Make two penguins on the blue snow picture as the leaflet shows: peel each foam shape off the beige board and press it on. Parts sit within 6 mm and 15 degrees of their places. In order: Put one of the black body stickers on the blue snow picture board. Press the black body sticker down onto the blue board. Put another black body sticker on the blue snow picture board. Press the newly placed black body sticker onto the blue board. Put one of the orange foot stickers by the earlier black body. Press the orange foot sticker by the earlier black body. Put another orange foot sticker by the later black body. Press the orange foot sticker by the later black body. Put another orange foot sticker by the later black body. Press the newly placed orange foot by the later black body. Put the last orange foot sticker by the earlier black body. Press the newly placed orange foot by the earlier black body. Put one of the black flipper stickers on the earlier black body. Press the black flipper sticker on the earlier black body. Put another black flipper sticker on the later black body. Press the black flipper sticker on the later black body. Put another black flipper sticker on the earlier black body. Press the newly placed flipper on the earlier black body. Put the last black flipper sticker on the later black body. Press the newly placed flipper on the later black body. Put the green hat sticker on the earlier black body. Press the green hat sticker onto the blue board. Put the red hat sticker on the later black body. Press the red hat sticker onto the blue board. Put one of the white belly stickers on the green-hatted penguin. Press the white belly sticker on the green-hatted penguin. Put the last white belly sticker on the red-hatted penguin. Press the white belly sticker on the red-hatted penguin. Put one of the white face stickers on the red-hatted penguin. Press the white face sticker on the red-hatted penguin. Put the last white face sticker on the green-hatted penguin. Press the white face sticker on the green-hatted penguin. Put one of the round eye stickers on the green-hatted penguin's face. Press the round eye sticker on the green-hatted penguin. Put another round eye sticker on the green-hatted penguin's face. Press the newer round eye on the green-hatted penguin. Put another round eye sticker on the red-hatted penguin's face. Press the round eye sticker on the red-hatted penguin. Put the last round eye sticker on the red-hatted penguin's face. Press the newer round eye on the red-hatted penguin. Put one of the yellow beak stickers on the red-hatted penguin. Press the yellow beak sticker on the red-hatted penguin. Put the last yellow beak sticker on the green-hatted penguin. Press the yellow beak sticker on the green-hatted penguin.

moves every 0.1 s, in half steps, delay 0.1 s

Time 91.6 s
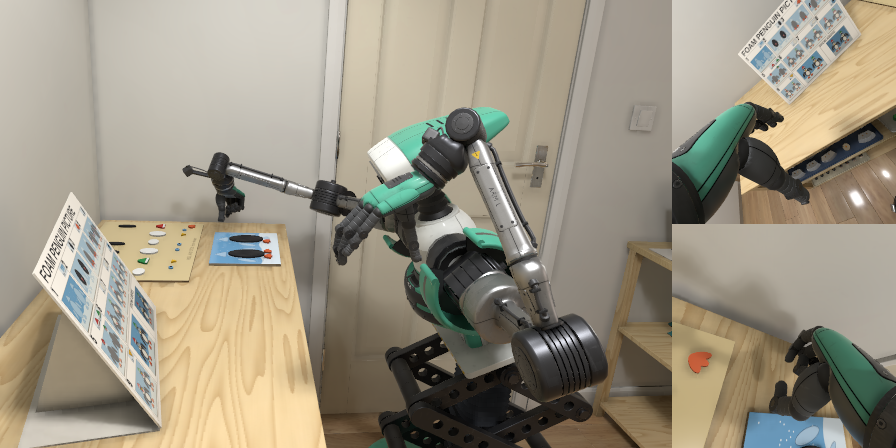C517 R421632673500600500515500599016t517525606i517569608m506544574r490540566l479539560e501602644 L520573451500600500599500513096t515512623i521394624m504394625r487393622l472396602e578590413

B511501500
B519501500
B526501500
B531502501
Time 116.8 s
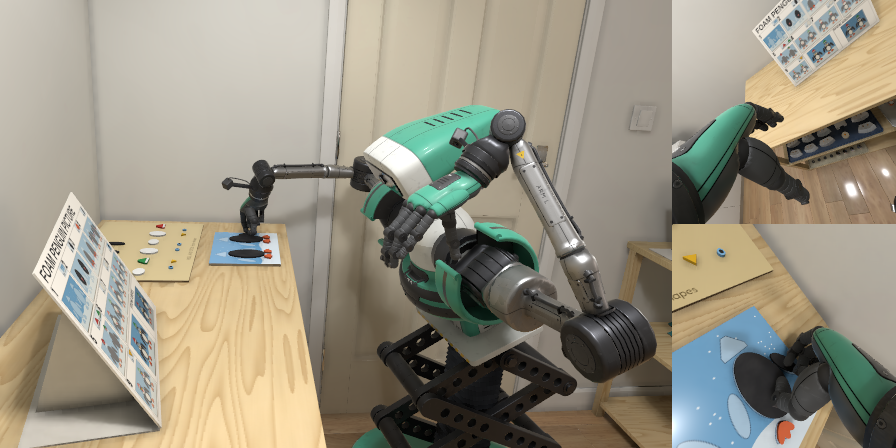C517 R442637654507599486456516588007t517530606i518562606m507543574r490540566l479539559e529588673 L538573454500600500595500531096t515512623i521394624m504394625r487393622l472396602e601590427

R501482498t500498500i499505502
R496474495500492500500i499504501
R490472490499484502500i500501499
R484476484499474502500i500499499
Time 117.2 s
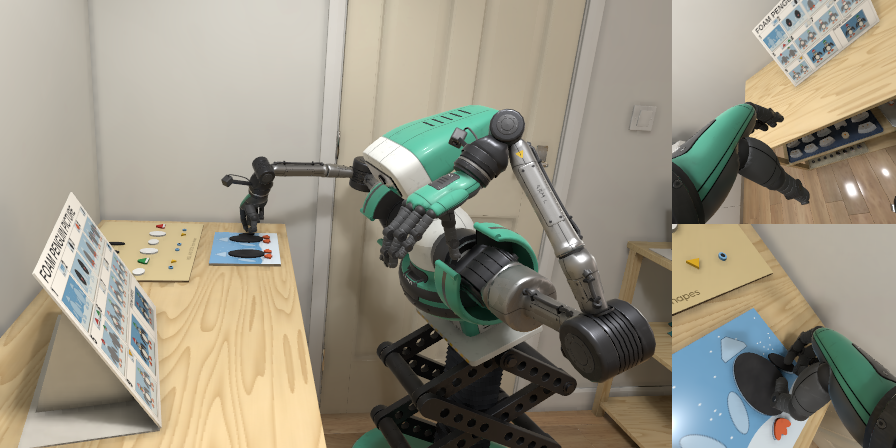C517 R442634653508599486453516587011t517529606i517567609m507543574r490540566l479539559e529588673 L537573454500600500595500531096t515512623i521394624m504394625r487393622l472396602e601590427

R479482481499466502500
R476488479499462504500i500499500
R477490477499462504500
R479490478498462503500
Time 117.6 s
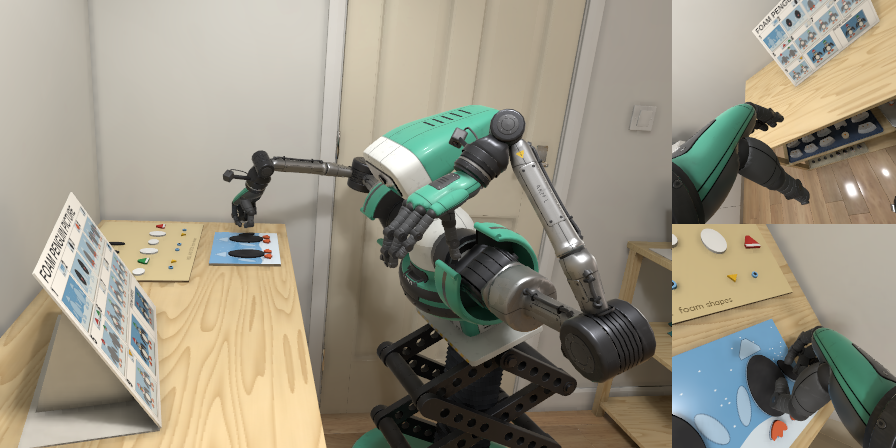C517 R438630649509599487435516575011t517529606i517566608m507543574r490540566l479539559e528589673 L537573454500600500595500531096t515512623i521394624m504394625r487393622l472396602e601590427

R479492478498462503500
R477494477499462504500
R477494477499464504500
R479494478498464503500
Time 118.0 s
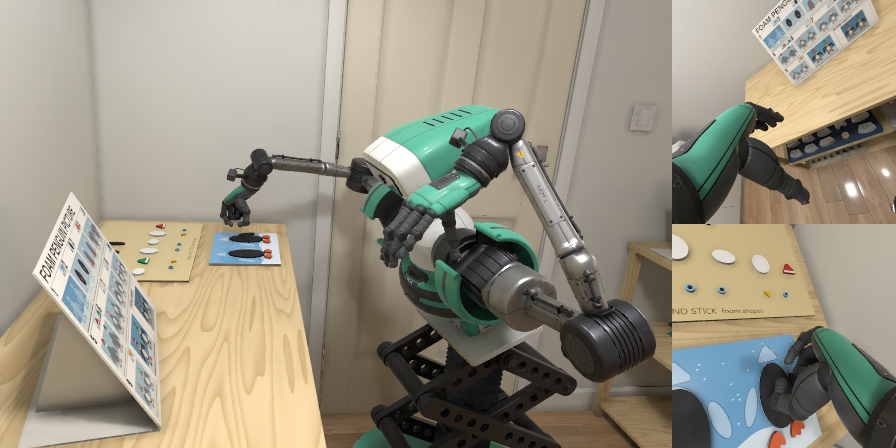C517 R433629644510599489417514553011t517528606i517566608m507543574r490540566l479539559e526589672 L537573454500600500595500531096t515512623i521394624m504394625r487393622l472396602e601590427

R479496478498462503500
R476496479499462504500
R476496479499464504500
R479496478498464503500
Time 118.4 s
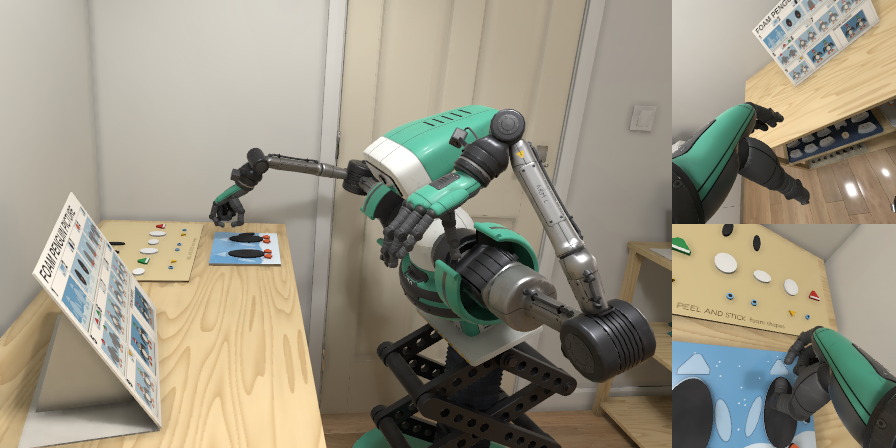C517 R427628639510599492404512525011t517528606i517566608m507543574r490540566l479539559e523592672 L537573454500600500595500531096t515512623i521394624m504394625r487393622l472396602e601590427

R479496478498462503500
R479498478499462504500
R477498477499464504500
R479498478498464503500
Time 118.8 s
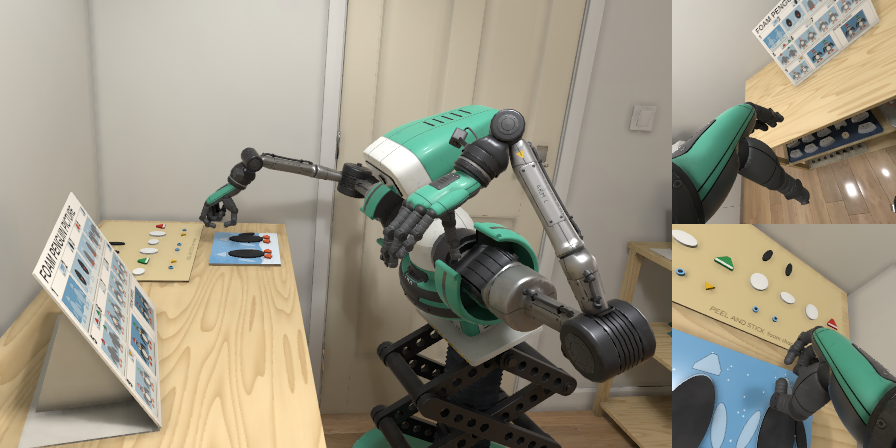C517 R423627635510599494401510501011t517528606i517566608m507543574r490540566l479539559e520593671 L537573454500600500595500531096t515512623i521394624m504394625r487393622l472396602e601590427

R479498478498462503500
R479498478499462504500
R479498478499462504500
R479500478498464503500
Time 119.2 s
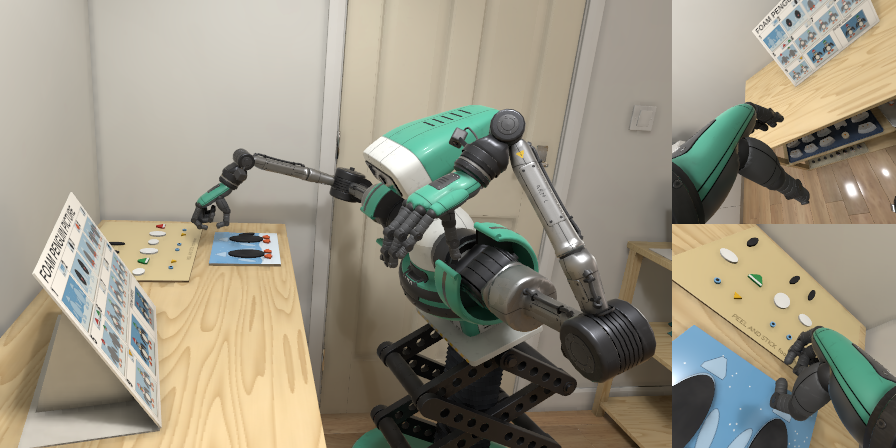C517 R418627630509600497405507470011t517528606i517566608m507543574r490540566l479539559e513598668 L537573454500600500595500531096t515512623i521394624m504394625r487393622l472396602e601590427

R477500477498464503500
R479500478499462504500
R479500478499462504500e463510477
R477502480499464504500
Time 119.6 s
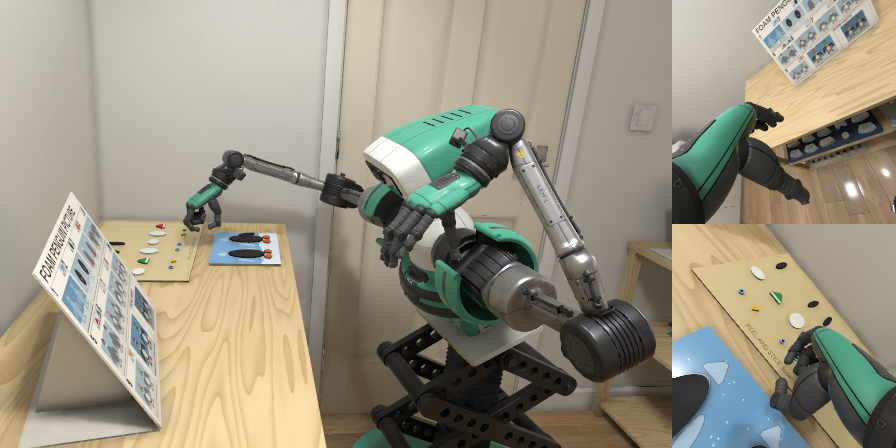C517 R414627626507600498415505448011t517528606i517566608m507543574r490540566l479539559e507601664 L537573454500600500595500531096t515512623i521394624m504394625r487393622l472396602e601590427

R479502478499464504500
R479502478499462502500
R479502478501462503500
R477502477499462504500
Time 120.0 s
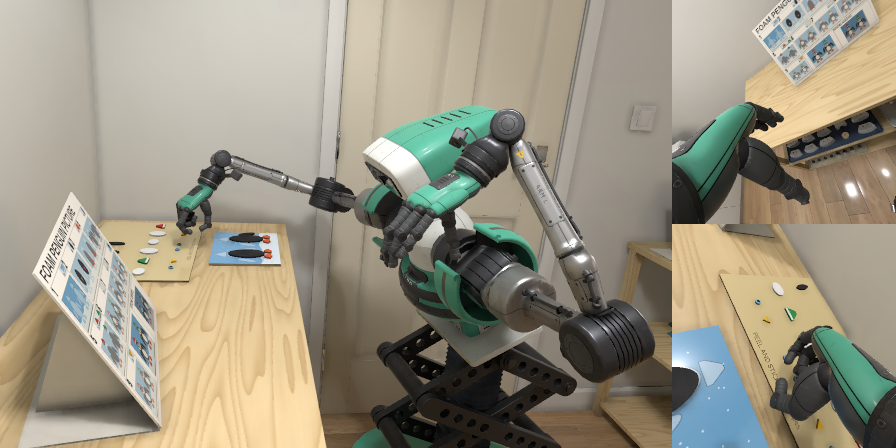C517 R408628621505600499435503424011t517528606i517566608m507543574r490540566l479539559e496604656 L537573454500600500595500531096t515512623i521394624m504394625r487393622l472396602e601590427

R479502478499464504500
R479504478498464503500
R477506480501462503500
R479508478501462503500
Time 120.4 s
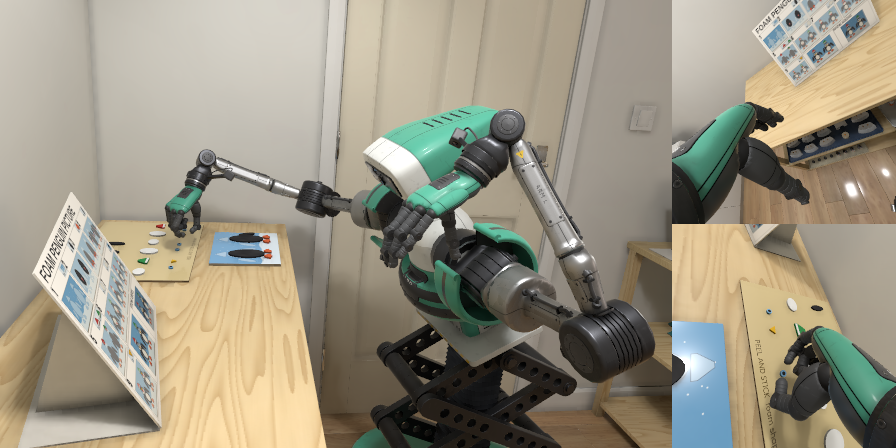C517 R404629616503600500455501411011t517528606i517566608m507543574r490540566l479539559e490605649 L537573454500600500595500531096t515512623i521394624m504394625r487393622l472396602e601590427

R479510478499464504500
R482514483499470504500
R486514488501478503500
R495510494502488501500
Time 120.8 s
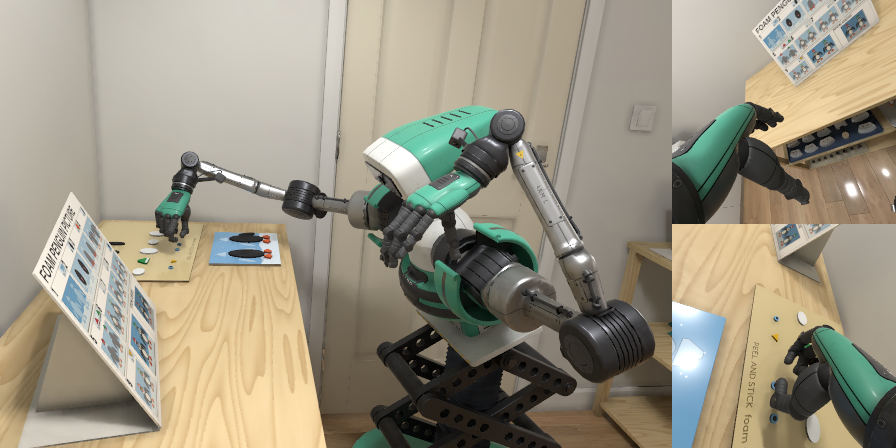C517 R400631612501600500480500402011t517528606i517566608m507543574r490540566l479539559e481602636 L537573454500600500595500531096t515512623i521394624m504394625r487393622l472396602e601590427

hold
R502500501500500500500
R499498502
hold
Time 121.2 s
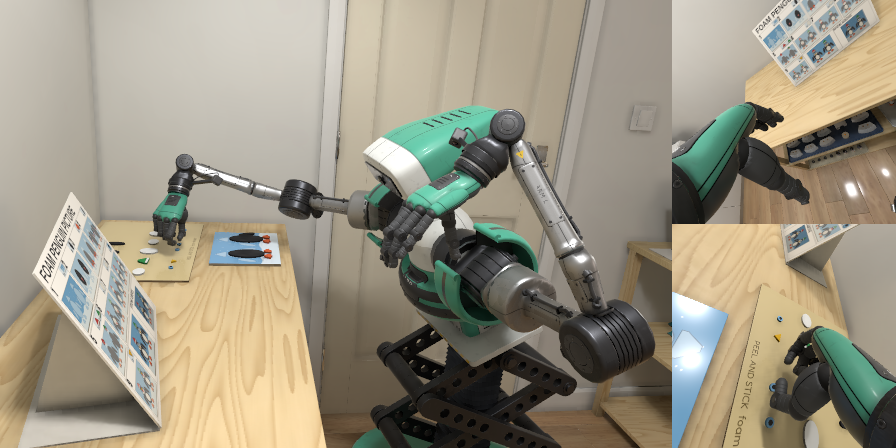C517 R399632611500600500485500401011t517528606i517566608m507543574r490540566l479539559e479601633 L537573454500600500595500531096t515512623i521394624m504394625r487393622l472396602e601590427

hold
B500499501
B503493509
B509482525
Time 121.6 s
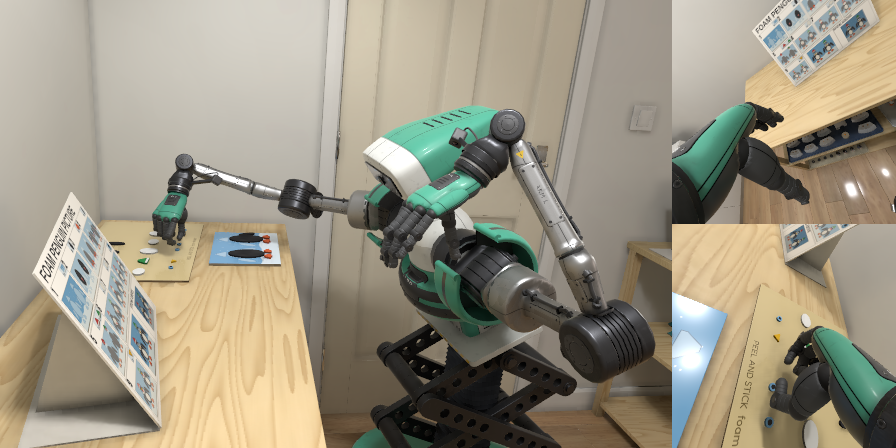C517 R398632611500600500485500401011t517528606i517566608m507543574r490540566l479539559e479601633 L537573454500600500595500531096t515512623i521394624m504394625r487393622l472396602e601590427

B516470542
B521461555
B524455563
B526453567
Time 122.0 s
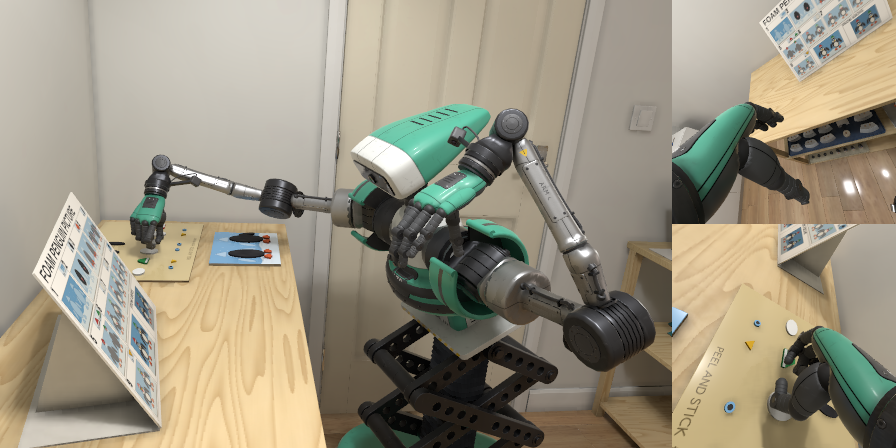C517 R384632598500600500496500400011t517528606i517566608m507543574r490540566l479539559e462601629 L540573458500600500591500541096t515512623i521394624m504394625r487393622l472396602e606590438

B525454565
B522460557
B517468544
B510480528
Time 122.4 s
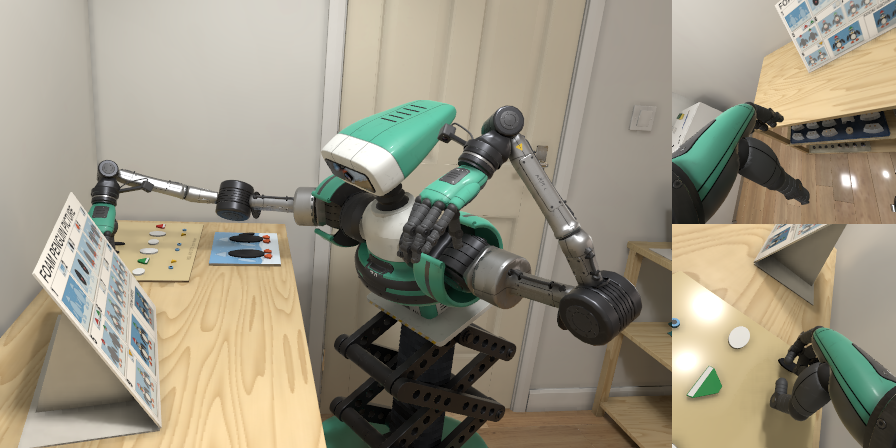C517 R363633571501600500516500401011t517528606i517566608m507543574r490540566l479539559e431601615 L543573465500600500581500559096t515512623i521394624m504394625r487393622l472396602e612590460

hold
hold
R506494499
hold
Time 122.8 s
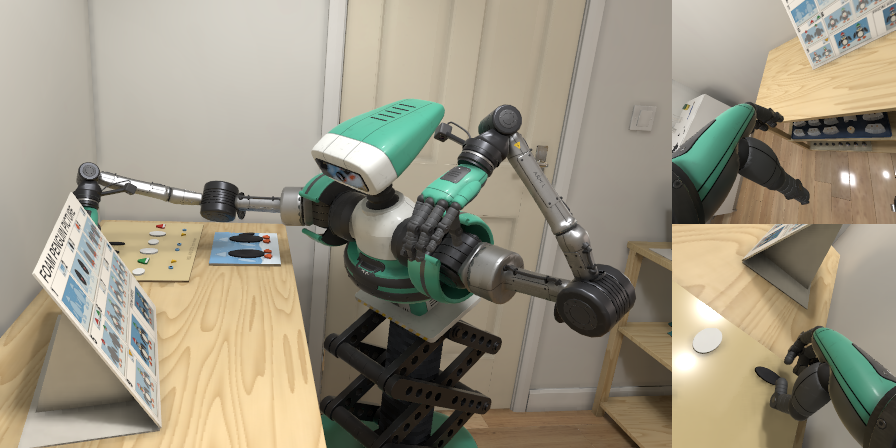C517 R360632566500600500520500402011t517528606i517566608m507543574r490540566l479539559e429601614 L545573466500600500579500561096t515512623i521394624m504394625r487393622l472396602e613590462

hold
hold
hold
hold
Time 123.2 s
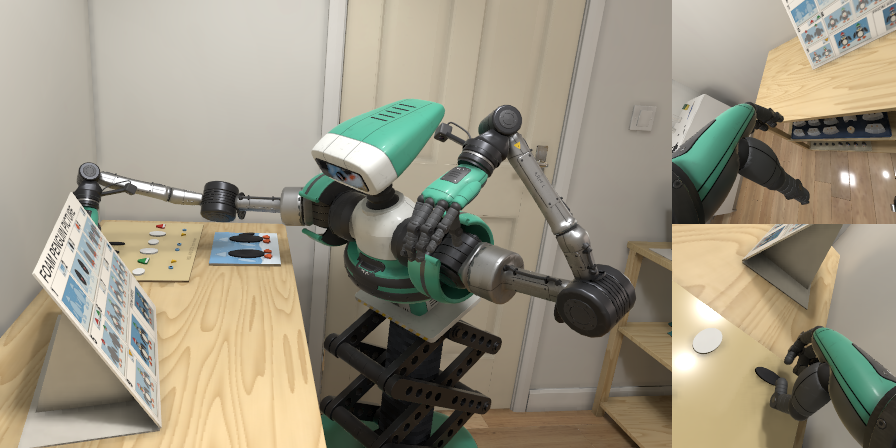C517 R360632566500600500520500402011t517528606i517566608m507543574r490540566l479539559e429601614 L544573466500600500579500561096t515512623i521394624m504394625r487393622l472396602e613590462

hold
hold
R507514507
R513528513
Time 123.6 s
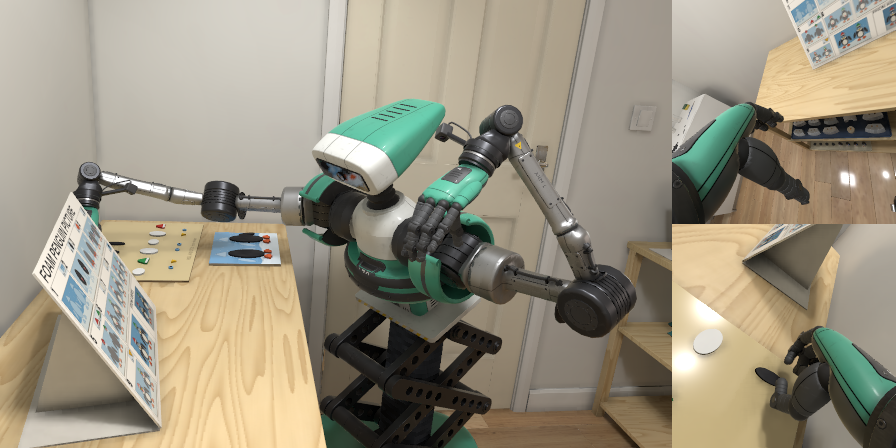C517 R360632566500600500520500402011t517528606i517566608m507543574r490540566l479539559e429601614 L544573466500600500579500561096t515512623i521394624m504394625r487393622l472396602e613590462

R508530513497502501500
R502522504
R502516501
R501510498
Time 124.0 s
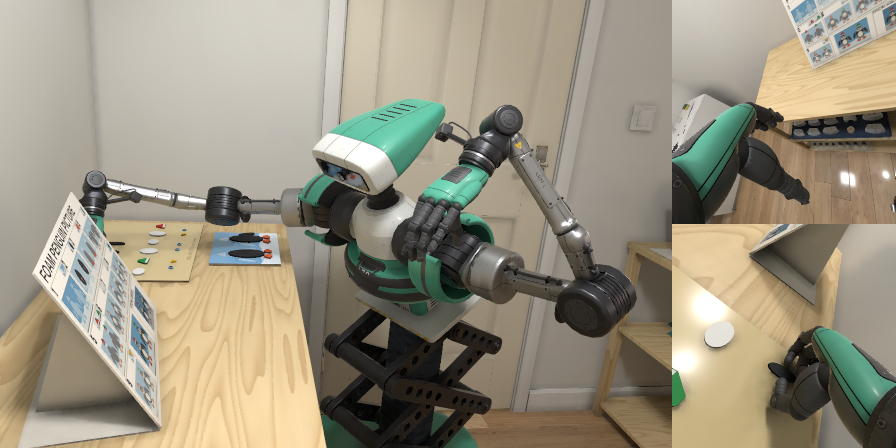C517 R362638568500600499519499402011t517528606i517566608m507543574r490540566l479539559e430606620 L544573466500600500579500561096t515512623i521394624m504394625r487393622l472396602e613590462

hold
R500500500
Rt500502501i500497500
Rt500505501i501495500
Rt500502500i500499499
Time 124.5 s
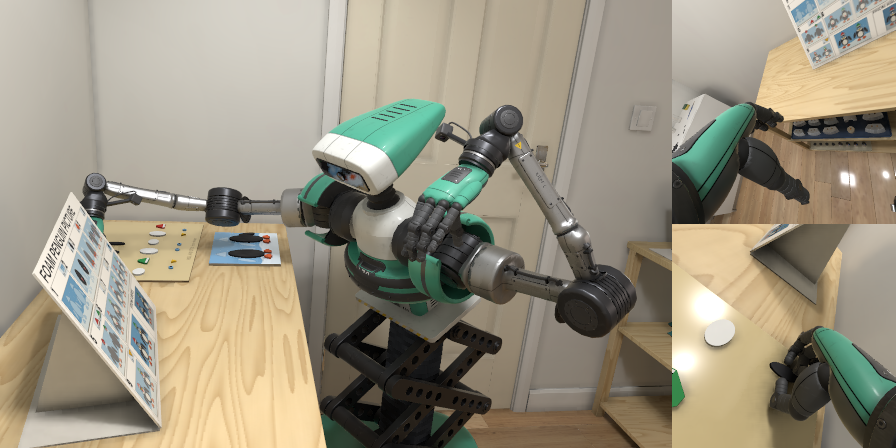C517 R362639568500600499519499402010t517529606i517565608m507543574r490540566l479539559e430607620 L544573466500600500579500561096t515512623i521394624m504394625r487393622l472396602e613590462

Rt500502498i500498498m499500499r500500499l500500499
Rt500501498i500497498m500500497r500500497l500500497
hold
Rt500499501i500501501m500500501r500500501l500500501
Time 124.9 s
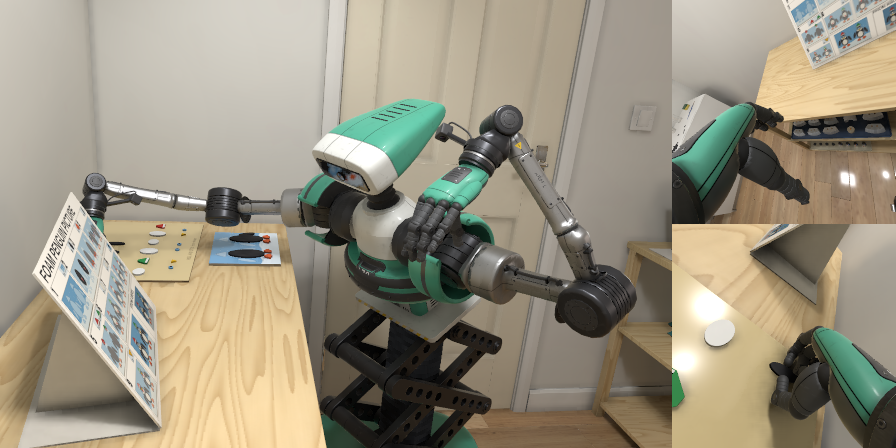C517 R362639568500600499519499402005t517532605i518562607m506543573r490540565l479539558e430607620 L544573466500600500579500561096t515512623i521394624m504394625r487393622l472396602e613590462

Rt500501500i500499500m500500501r500500501
Rt500503500i500498500m500501498r500501499l500501499
Rm500500497r500500497
Ri500497499m500500497
